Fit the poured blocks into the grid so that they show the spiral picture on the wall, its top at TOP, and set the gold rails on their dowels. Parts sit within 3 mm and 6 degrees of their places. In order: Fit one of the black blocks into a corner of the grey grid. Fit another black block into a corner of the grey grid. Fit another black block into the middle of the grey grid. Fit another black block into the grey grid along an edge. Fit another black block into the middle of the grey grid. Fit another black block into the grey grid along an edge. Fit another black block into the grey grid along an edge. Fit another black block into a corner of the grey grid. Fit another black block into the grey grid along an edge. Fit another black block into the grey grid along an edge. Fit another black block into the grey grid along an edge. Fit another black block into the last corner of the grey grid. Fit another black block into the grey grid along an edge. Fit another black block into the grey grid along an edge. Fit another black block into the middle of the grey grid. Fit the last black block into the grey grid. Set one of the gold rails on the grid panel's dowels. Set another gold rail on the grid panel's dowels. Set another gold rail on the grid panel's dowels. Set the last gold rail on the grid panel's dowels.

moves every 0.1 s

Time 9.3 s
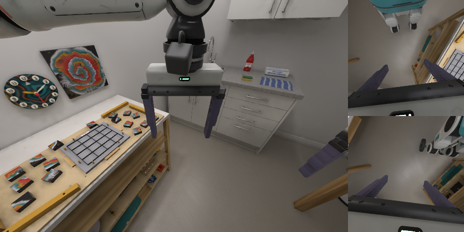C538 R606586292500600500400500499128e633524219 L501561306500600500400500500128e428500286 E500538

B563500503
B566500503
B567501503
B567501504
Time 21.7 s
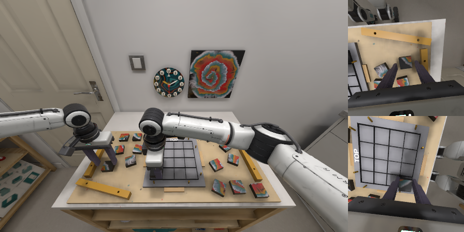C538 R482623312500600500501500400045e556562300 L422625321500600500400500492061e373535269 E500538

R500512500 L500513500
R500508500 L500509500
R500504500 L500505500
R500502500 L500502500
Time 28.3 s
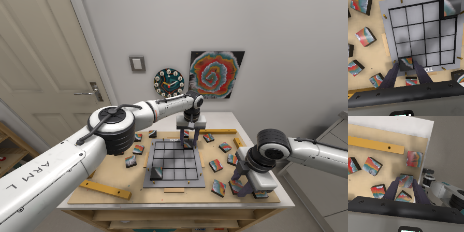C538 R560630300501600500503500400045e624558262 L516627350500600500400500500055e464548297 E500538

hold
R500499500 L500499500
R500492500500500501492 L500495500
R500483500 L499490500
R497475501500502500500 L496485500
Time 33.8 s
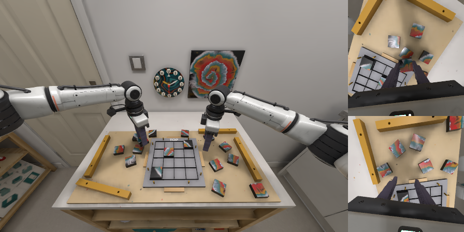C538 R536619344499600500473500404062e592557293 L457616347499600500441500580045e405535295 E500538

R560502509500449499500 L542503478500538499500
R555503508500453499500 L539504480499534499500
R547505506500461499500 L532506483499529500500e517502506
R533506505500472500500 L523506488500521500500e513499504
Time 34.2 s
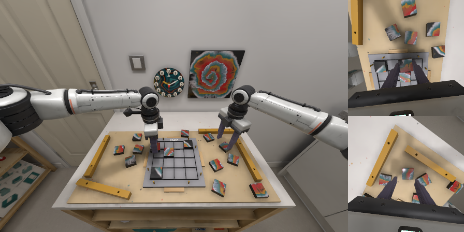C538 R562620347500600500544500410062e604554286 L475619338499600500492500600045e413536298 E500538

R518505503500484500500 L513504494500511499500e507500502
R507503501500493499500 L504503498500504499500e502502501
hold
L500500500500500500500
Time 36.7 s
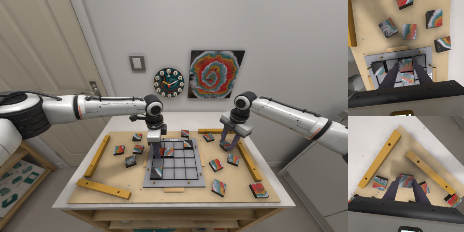C538 R565625348500600500552500415045e605556285 L478624337500600500499500600055e415540299 E500538

R495473499500505501500 L497484500
R487475495499512500500 L489485501500499500507
R476484491500523500500 L479491502500498500500
R464494486500535500500e491498508 L469497503500497500500
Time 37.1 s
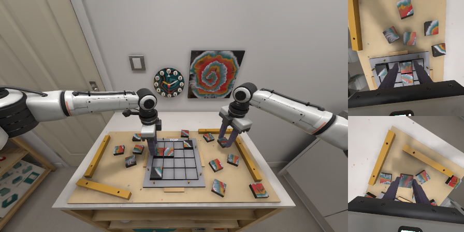C538 R557617345500600501528501404045e605554286 L471619338500600500497500600061e411537298 E500538

R455498483499544500500e485502511 L463499504500497500500e474496489
R450500482499549500500e479506513 L458500505500496500500e473496487
R448501481500550500500e476508514 L457500504500496500500e473498487
R448500481500551500500e474508514 L457500504500496500500e474500486
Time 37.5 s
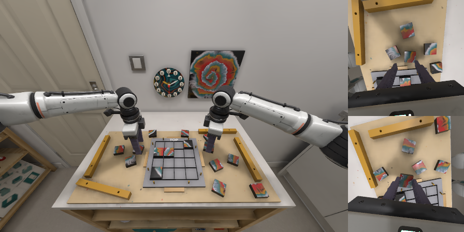C538 R535616337501600501457501410045e597555291 L453619339500600501491499600062e399536292 E500538

R449500481500552501500e471508514 L457500505500496500500e476500485
R449501481499551501500e469507513 L457501505499496501500
R449502481499550501500e466509512 L457502504500496501500
R454504483500546501500 L461503504500496500500
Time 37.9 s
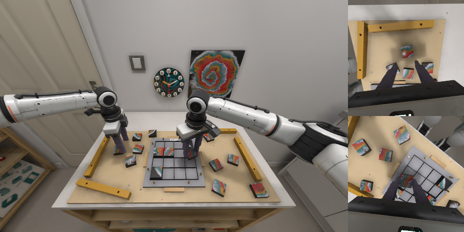C538 R513617329500600500407500463045e583558297 L434619341500600500485500599062e389536285 E500538

R462506486500539500500 L468505503500497500500
R473506490500528500500 L478505503500498500500
R485504495500516501500 L488504502
R494503498500507501500 L495502501
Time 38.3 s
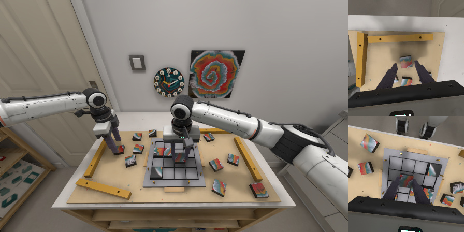C538 R503619325500600500400500497045e573562299 L426621342500600500482500598062e385537282 E500538

hold
L500501500
hold
hold
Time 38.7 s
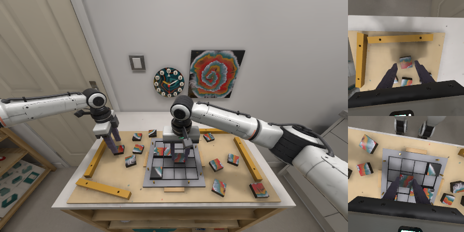C538 R503619325500600500400500499045e573562299 L426621342500600500482500598062e384538282 E500538

R500506500 L500507500500498501500
R500512500 L500514500500497501500
R500514500 L500516501500498500500
R501511500 L500513501
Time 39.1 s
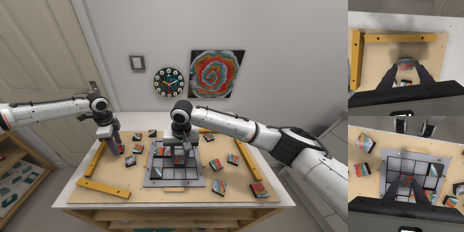C538 R503624325500600500400500499045e573564298 L426626342500600500479500598062e385540282 E500538

R501508500 L500509500
R500505500 L500506500
hold
hold
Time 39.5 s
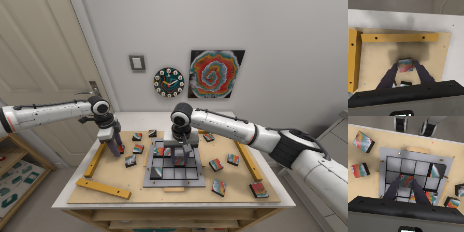C538 R503626325500600500400500499045e573566298 L426629343500600500479500598062e385541283 E500538

hold
R500500500500500500510 L500500500500500500477
hold
hold
hold
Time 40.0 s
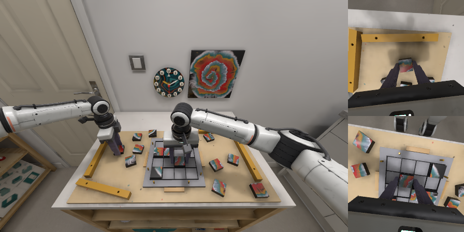C538 R503626325500600500400500499055e573565298 L426629343500600500479500598045e385541283 E500538

hold
hold
R500497500 L500495500
R500493500 L500487500500500500492
R501488500500501500500 L502478500500501500500
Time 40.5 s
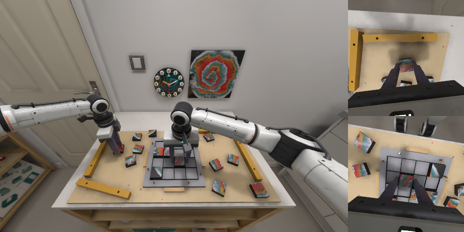C538 R503624325500600500400500499055e573565298 L426626342500600500479500598045e385540282 E500538

R503484500500503500500 L506472500500504500500e501485500
R511485499500509500507 L517475501499513500500
R521491498500517500500 L532485503499525500500
R530497498500524500500 L546494505500536500500
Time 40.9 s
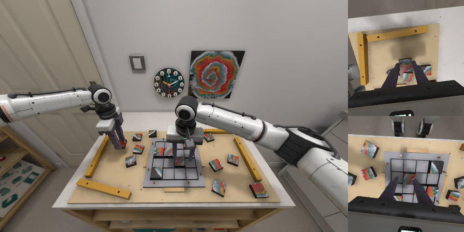C538 R506619325500600500400500509055e577564297 L431617343500600500494500600045e389536285 E500538

R537499498500530500500 L557499507500544500500e535501524
R541500497500533500500 L563500507500549500500e542500525
R543500497499534500500e536501483 L565500506500551500500e546502523
R543501497499534500500e534500482 L565501507501552499500e547504521
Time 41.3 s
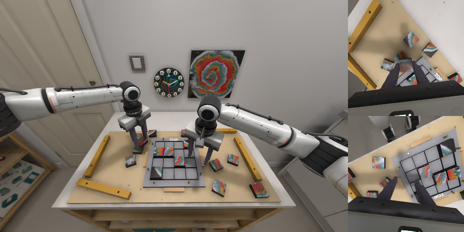C538 R525618323500600500418500558062e592565291 L460616346499600499566501576045e406536296 E500538

R542502497500534500500e532501480 L564503507501551499500e551506517
R538504497500531500500e528502480 L559504506500547499500e550508513
R532505498500526500500e522500483 L549505505500539499500e544508509
R523506499499519500500 L534506504501528499500
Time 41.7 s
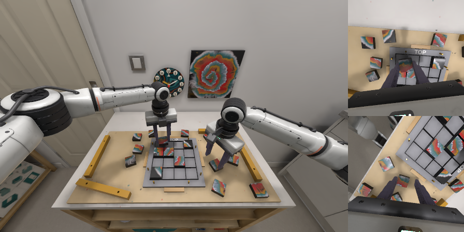C538 R542620322499600501453499588062e605565282 L485618349499600499599501516045e428539302 E500538

R513505500499511499500 L519505503501516499500
R505503500500504499500 L508503501501507500500
hold
R500500499500500500500 L500500500500500500500
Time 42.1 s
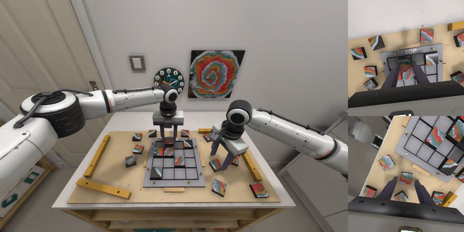C538 R545621322500600500462500592062e607565280 L491619349499600501600501501045e433541302 E500538

hold
hold
R499507501500501500500 L500506501
R499514501 L500512501
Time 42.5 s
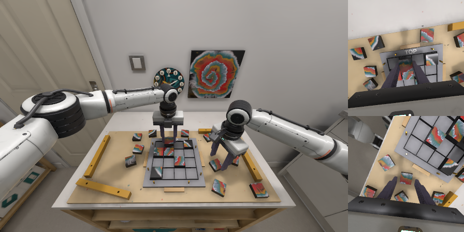C538 R545622322500600500463500593062e607566280 L490620350500600500600500501045e433542302 E500538

R500516501 L501514501
R500513501 L501512501
R500510499 L500508500
R499506500 L500504500
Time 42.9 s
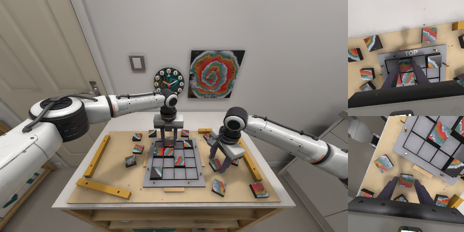C538 R545628322500600500463500593062e606568280 L491625350499600500600501501045e434544302 E500538

L500502500
hold
hold
R501500500500501500477 L500500500500500500510
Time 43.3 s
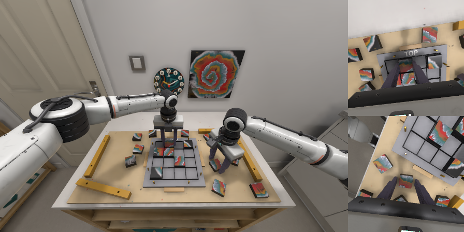C538 R545629322500600500463500593062e606569280 L491626350500600500600500501045e434545302 E500538

hold
R500500500500500500500
hold
hold
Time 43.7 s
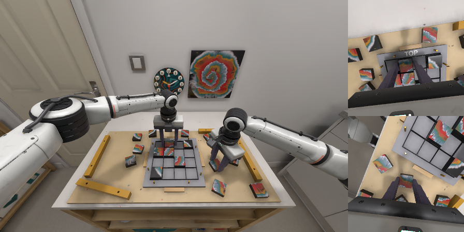C538 R545629322500600500463500593045e606569279 L491626350500600500600500501055e434545302 E500538

hold
R500495500500500500492 L500498500
R500487500 L500493500
R500479500500498500500 L500487500
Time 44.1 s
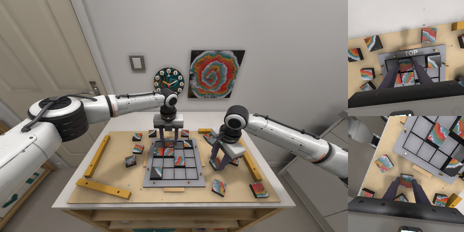C538 R545626322500600500463500593045e606568280 L491624350500600500600500501055e434544302 E500538

R498473500500495500500 L499483501
R495475500500488500500 L496485503500499500507
R491484500499477500500 L492492506
R488494501500466500500 L488497509499498500500
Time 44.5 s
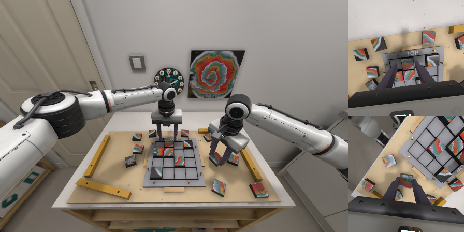C538 R542616323500600500440500580045e605564283 L488619352500600500600500502062e433542302 E500538

R485499502500458500500 L486499512
R483500502500454500500e488494511 L485500512500498500500
R482500502500452500500e488493511 L485500512500497500500
R482500502500451500500 L485500513
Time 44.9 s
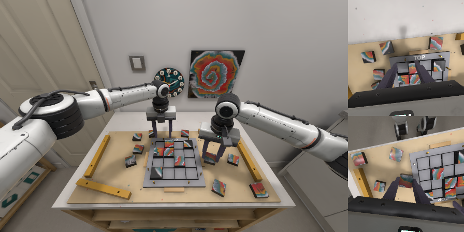C538 R535616323500600500403500523045e600562287 L482618357500600499600500506062e432542302 E500538

R482500501500451500500 L485501513500498500500
R482500501501452500500 L484501513501498500500
R483500502501452500500 L484500513501498500500e498499500
R483500502500451500500 L485499513500498500500e502497500
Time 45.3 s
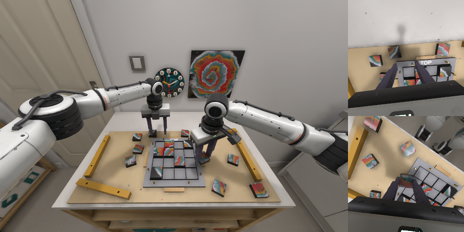C538 R527616324500600500413500452045e595561291 L475619363500600500600500509062e431543302 E500538

R482500501500451500500 L485499513500498500500
R482500501500451500500 L485501513500497500500
R482502501500452500500 L485503512
R484504502500456500500e489495506 L486504511501498500500
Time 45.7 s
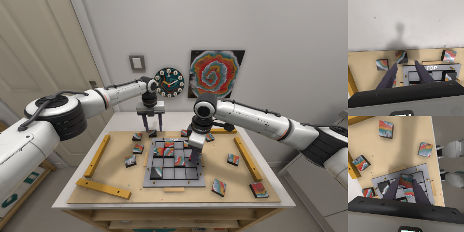C538 R519617324500600500467500406045e588559294 L468619368500600499599500512062e433543302 E500538

R487505502501463500500 L488505510
R491505501501474501500 L492505507500499501500
R495505500500486501500 L497504504
R499503500500494500500 L499502502
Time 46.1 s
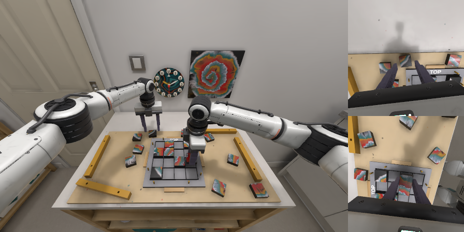C538 R516619325500600500500500400045e585559296 L465621371500600500599500513062e436545302 E500538

hold
R499500500
hold
hold
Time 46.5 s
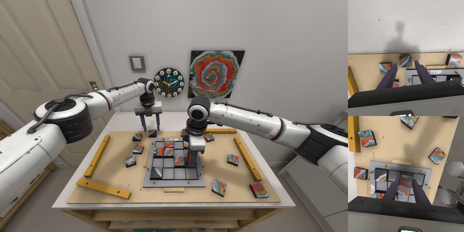C538 R516619325500600501500501400045e585559296 L465621371500600500599500513062e436545302 E500538

R500507500499500500500 L500507500
R500513500 L500513500500499500500
R499514500 L501515500
R500511500 L501512500
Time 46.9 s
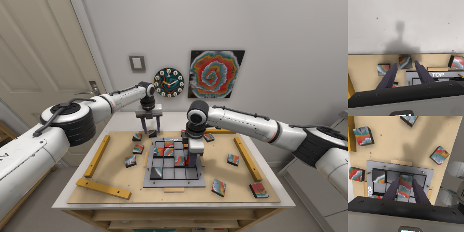C538 R516624325500600500501500400045e585561295 L465626371500600500599500514062e437548302 E500538

R500508500 L500508500
R500505500 L500504501
L500502501
hold
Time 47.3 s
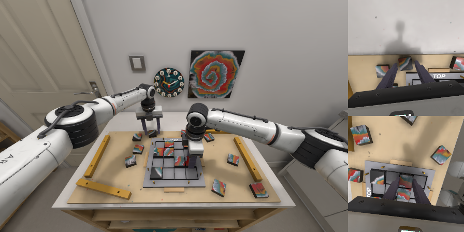C538 R516626325500600500501500400045e585562295 L465628371500600500599500514062e438549302 E500538

hold
R500500500500500500510 L500500500500500500477
hold
hold
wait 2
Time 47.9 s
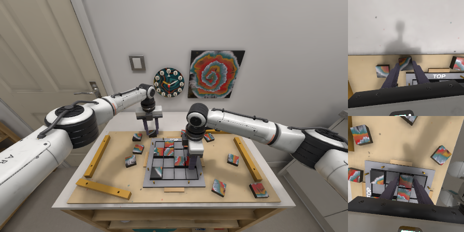C538 R516626325500600500501500400055e585562295 L465628371500600500599500514045e438549302 E500538

hold
L500499500500500500492
R500495500 L500492500
R500490500 L500483500
R501485501 L500474499501497499500
